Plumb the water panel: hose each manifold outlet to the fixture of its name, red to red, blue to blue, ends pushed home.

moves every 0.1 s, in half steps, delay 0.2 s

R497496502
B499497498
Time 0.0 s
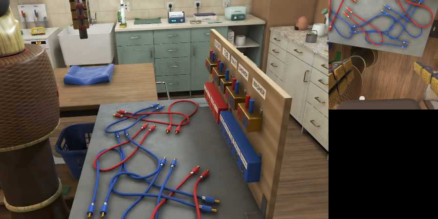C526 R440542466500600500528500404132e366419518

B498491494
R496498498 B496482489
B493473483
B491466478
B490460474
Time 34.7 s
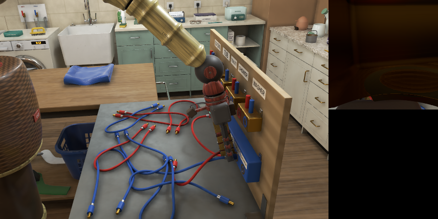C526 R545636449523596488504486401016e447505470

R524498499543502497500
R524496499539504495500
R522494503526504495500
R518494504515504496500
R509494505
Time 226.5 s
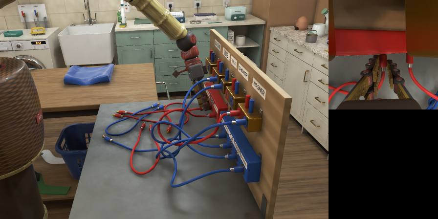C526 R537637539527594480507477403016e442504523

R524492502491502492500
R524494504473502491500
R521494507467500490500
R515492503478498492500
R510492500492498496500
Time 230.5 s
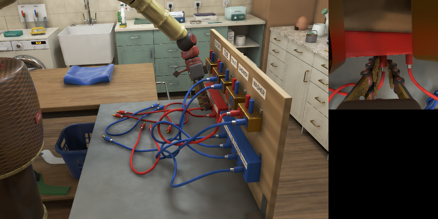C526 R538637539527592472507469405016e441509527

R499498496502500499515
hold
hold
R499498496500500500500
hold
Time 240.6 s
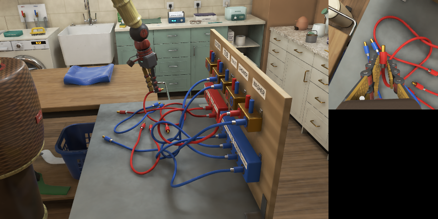C526 R488632582520597510546500411016e422478541

R593498463499542498500
R586500471499532498500
R576502476500524497500
R565502485500516497500
R553502489500508497500
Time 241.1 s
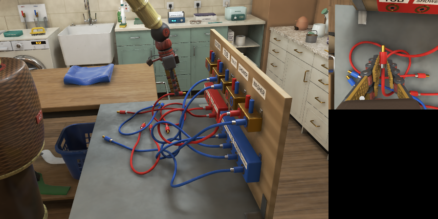C526 R512633574522598503512500401016e431489537

R542500495500504497500
R529500495
R519498498
R509498498500500500500
hold
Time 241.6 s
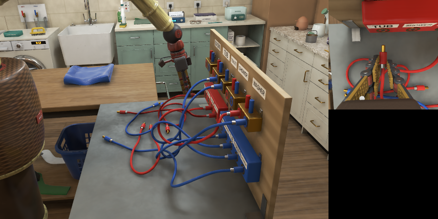C526 R522635572523597502508500400016e435496536

R499496496
R498496497
hold
R499496498
R509494498500498497500
R520490497
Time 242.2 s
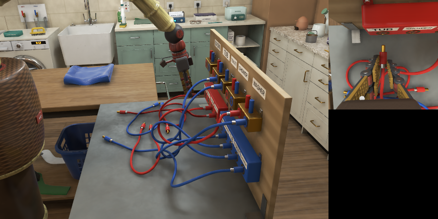C526 R523635573523597502508500400016e435497536

R525490496500496497500
R525490496500494497500
R518496496
R512500499
R507506499
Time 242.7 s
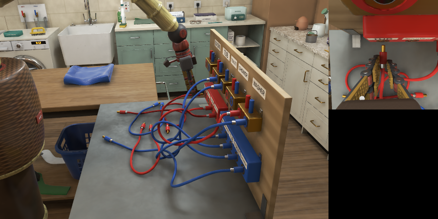C526 R529634572525597502511500401016e437500534

R508504501
R507502499502500499500
R506498498
R506496498
R508496497
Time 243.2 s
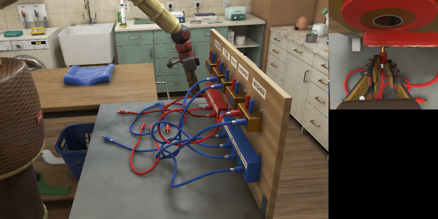C526 R531636573525597503511500401016e438503534

R506496498
hold
hold
R513496497508500497500
R523496497516500495500
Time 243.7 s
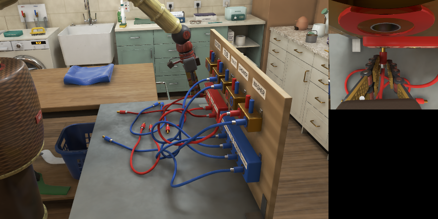C526 R532635573525597503511500401016e438504534

R529496498522500496500
R536496497523500494500
R538496500519502492500
R537498502
R529500505489502493500
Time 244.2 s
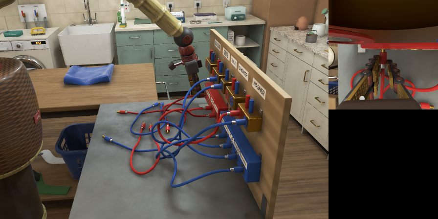C526 R534635572524595519512517402016e441506528

R529500508470502491500
R527500509460502488500
R526500507460500488500
R525502506467498490500
R521500501477496490500
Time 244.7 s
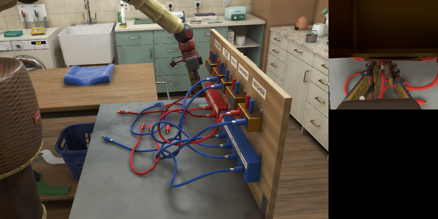C526 R535635573525597493510490401015e438513538

R520502497504496492500
R521502494530498497500
R519502492544498498500
R519502492543500497500
R519502495540500496500
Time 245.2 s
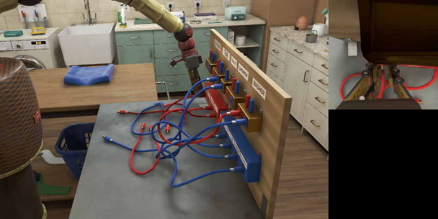C526 R535635573525597501512498401015e439510535

R518502496535502496500
R517502499511502494500
R518502504482504494500
R516500508465502492500
R516500508463500491500
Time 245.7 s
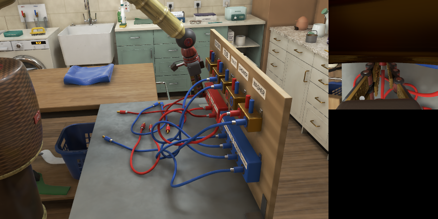C526 R535635572524596516511513401015e441506530

R518500506470498491500
R515500503479498493500
R507500499490498497500
R498500497497498500500
R496502495
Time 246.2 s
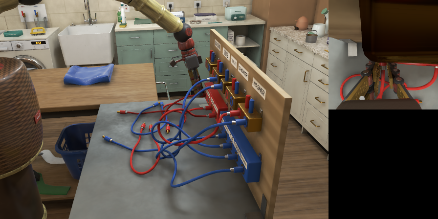C526 R535635574526596491510488401015e438513538

hold
R496502495500500500500
hold
hold
R495502497500500500516
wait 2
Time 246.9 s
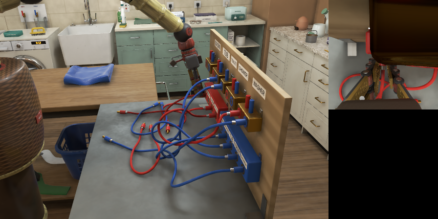C526 R535635574526596491511488401015e438511538

hold
hold
hold
hold
hold
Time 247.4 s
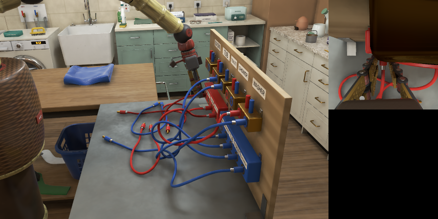C526 R535636574526596491511488401031e437511539

hold
R498496497
hold
hold
hold
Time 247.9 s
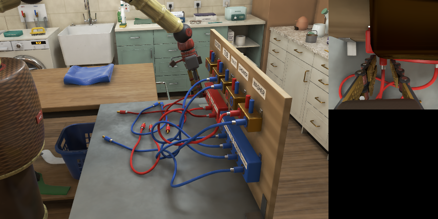C526 R535636573526596491511488401031e437510539

R496488498
R492478499
R489464499503502500500
R483454495504506502497
R477442490506516501497
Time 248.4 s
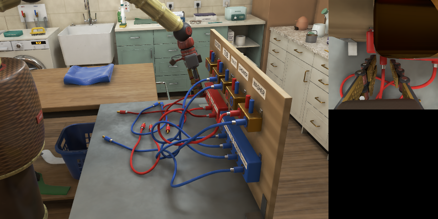C526 R534632574526596491511488401031e437507538

R468438485504526499497
R462438477503540500500
R457446468504554502497
R450460458504570502500
R445470449503578500500
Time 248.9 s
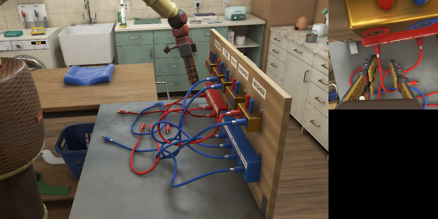C526 R526618570523597489482493402028e432490537

R444482445503584500500
R443490443503586500500
R443498443503586500500
R444504445504584499500
R447510445503580498500
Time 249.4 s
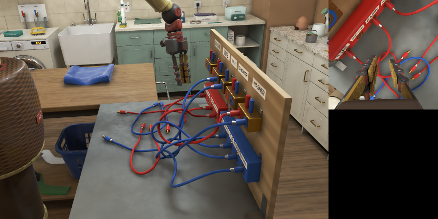C526 R512614556511597479420496440028e430481533

R449512448503576498500
R457510458503564498500
R464510464502552499500
R475506474500538500500
R484504482500524500500
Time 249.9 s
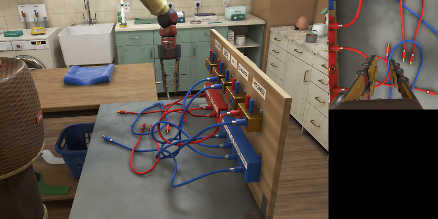C526 R500618545500598479400499498028e429477528

R491500492
R495498497500504500500
hold
R498496497
R498502494
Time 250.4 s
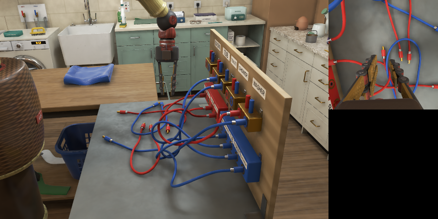C526 R498619543497598479400499510028e430477527

R497528487500498500500
R497558480500496500500
R493582472
R497590470500496497500
R495594468
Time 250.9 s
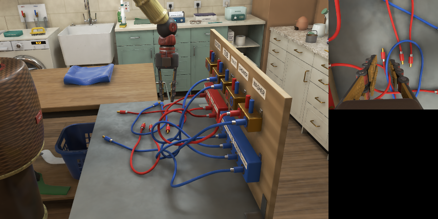C526 R498630540497598479400499508028e433485526

R495592471502496499500
R497580477
R495568481
R497546487
R497530492
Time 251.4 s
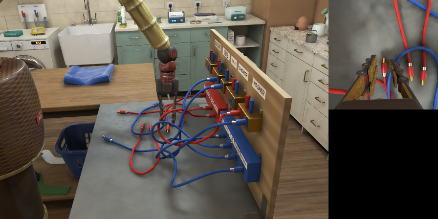C526 R498653533498598479400499506028e439501525

R498512501
R496504508
R499498518
R500496526
R501496530
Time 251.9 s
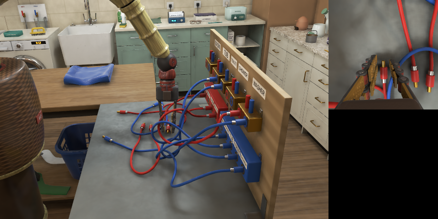C526 R498658534498598479400500506028e439505526

R501496530
R500500526
R498502517
R498500507
hold
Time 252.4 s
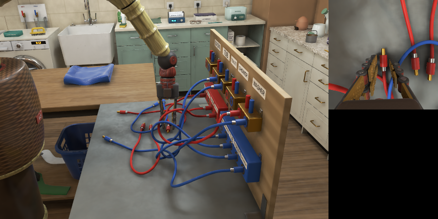C526 R498659542498598479400500506028e438508530

hold
hold
R500496503
R498496507500500500472
hold
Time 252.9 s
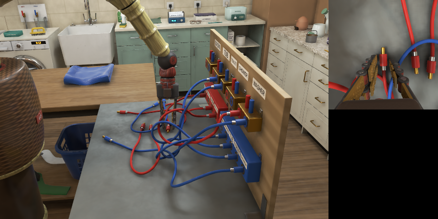C526 R498659542499598479400500506028e438508530

hold
R499496498
hold
hold
hold
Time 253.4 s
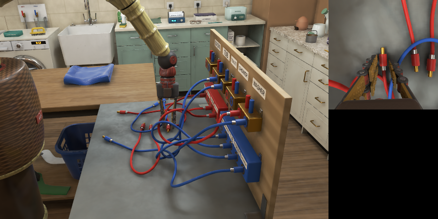C526 R498659543498598479400500506020e438508531

hold
hold
hold
hold
hold
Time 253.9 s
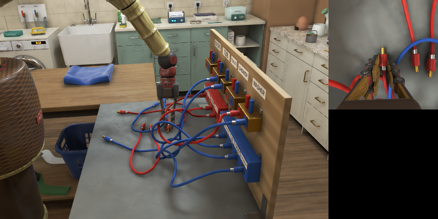C526 R498659543498598479400500506016e438508531

R498492494
R499486488500498500500
R504476482500494500500
R506468478500490500500
R506456475500480500500
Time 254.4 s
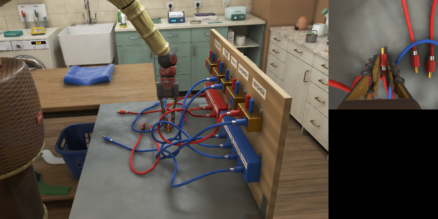C526 R499657542499598479400500504016e438506530

R509442475499470498500
R514428482497456500500
R514418489498444501500
R517410502498432501500
R518406516497426500500
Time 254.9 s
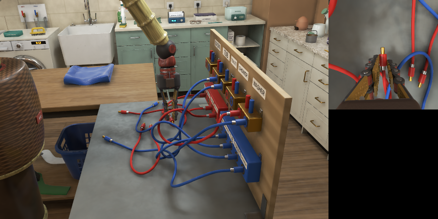C526 R502642537506598479404500471016e435492526

R519404534497420500500
R517404545497418500500
R520410555499422498500
R522416561500426500500
R522424567500432500500
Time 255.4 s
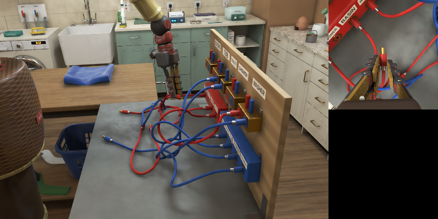C526 R507618546520597487446500416016e427473526

R526428569500438500500
R526440566500450500500
R530448561502460499500
R529462551502468499500
R531470539502476499500
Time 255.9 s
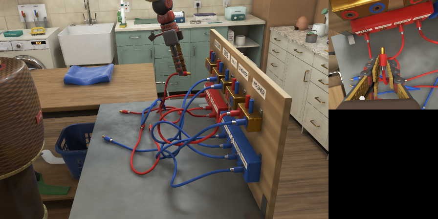C526 R515602564525597498494499400016e423467529

R527476527500486500500
R521484517500492500500
R516488508502496499500
R510492503
R504494499
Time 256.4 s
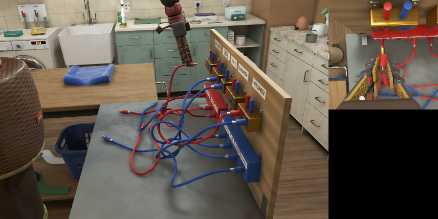C526 R522597572525597501507500400016e425471531

hold
hold
R510494497
R523492497500500497500
R530492497
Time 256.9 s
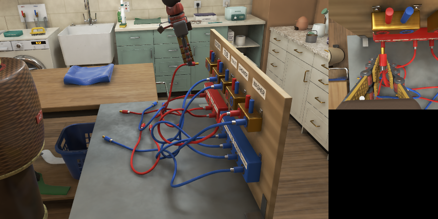C526 R524597572525597502507500400016e426472531

R530492497500500497500
R523494497
R512502499
R507506499
R507504499
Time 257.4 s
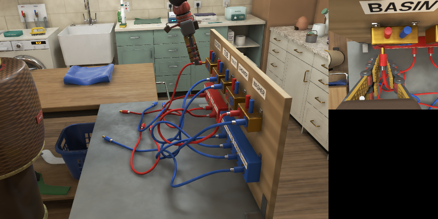C526 R531597572527596502507500400016e429476531

R506500498
R506496498
R508496497
R505496496
R503496498
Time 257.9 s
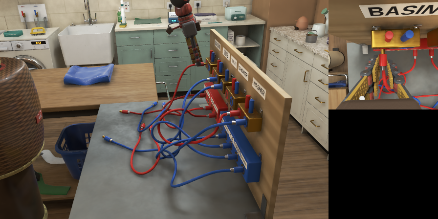C526 R533598572527596502507500400016e430479531

hold
hold
R509496498
R516496498502500499500
R518498496512500499500
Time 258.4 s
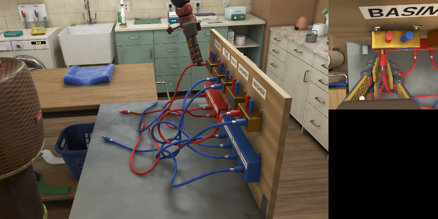C526 R533598572526596502507500400016e431480531

R515498496520500500500
R515498496512500499500
R514496499495502497500
R512498503481502495500
R511496504477500493500
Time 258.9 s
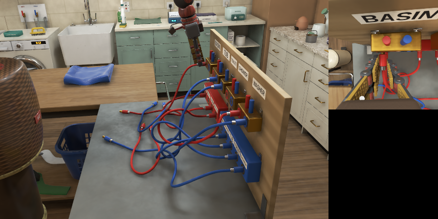C526 R534598572525597508508506400016e433481529

R506498501491498495500
R499496496508498497500
R499496493512498496500
hold
hold
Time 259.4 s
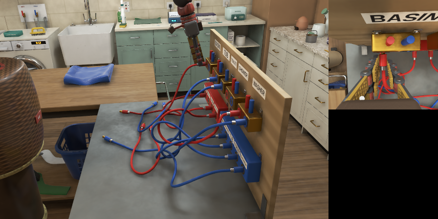C526 R534598573526597502508500400016e432481531

R500496497499500498510
R498496497499500498509
hold
hold
hold
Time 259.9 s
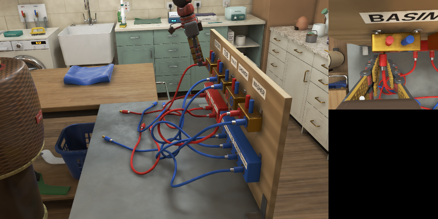C526 R535598573527596502508500400022e431480531

hold
hold
hold
hold
hold
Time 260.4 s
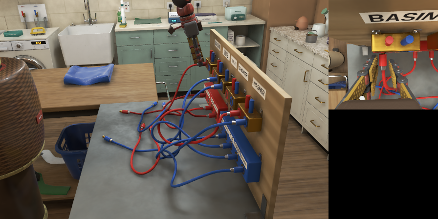C526 R534598572527596502508500400025e431480531

R496498498501500502500
R492500496
R492500496500502503500
R492498496500502503500
R493498498500500503500
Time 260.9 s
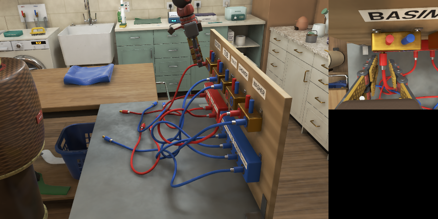C526 R534599572526597502507500400025e431480531

hold
R498496497
R498494497500500500475
hold
hold
hold
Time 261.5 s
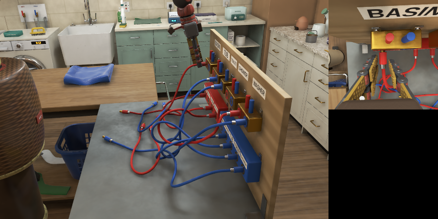C526 R533599572524597501507500400025e431481531

hold
hold
hold
hold
hold
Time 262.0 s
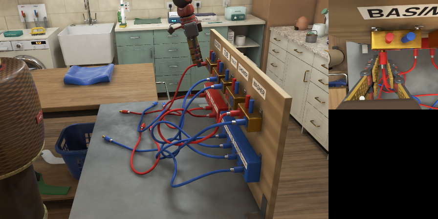C526 R533599572524597501507500400016e431481531

hold
hold
hold
R505496496509500498500
R512496496516500498500
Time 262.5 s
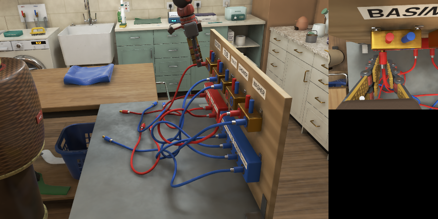C526 R533599572524597501507500400016e431481531

R520496497525500496500
R528496496526502495500
R529494498518502494500
R530496499503502495500
R524496502482502494500
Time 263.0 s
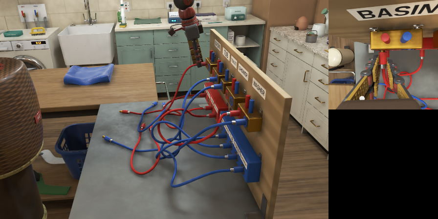C526 R534599572523596518508517402016e434481525

R521496504467502490500
R522496506461502490500
R521496504464498490500
R522496503471498492500
R523496500483498491500
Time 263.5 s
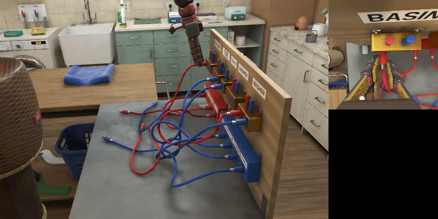C526 R534599573524597494506493400016e433488535

R523496497508498494500
R523496494532498495500
R524496492543498497500
R522496493543502497500
R522496496538504496500
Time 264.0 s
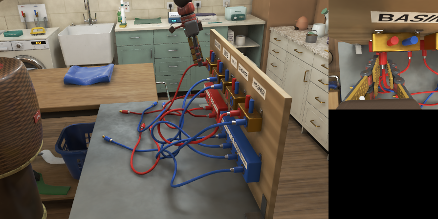C526 R534599573524597498509496400016e434485531

R522496496529504495500
R522496498505504493500
R521496501478504492500
R521496504461502490500
R519496505461500490500
